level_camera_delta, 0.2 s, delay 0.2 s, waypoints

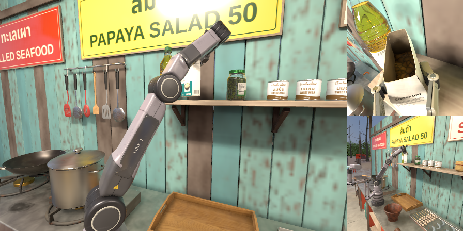R 88 -147 723, -34 37 86, 93 0 37, 47. Camera 630, 0 11 99, 100 0 0

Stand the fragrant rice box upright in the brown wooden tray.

R505491479500522500494
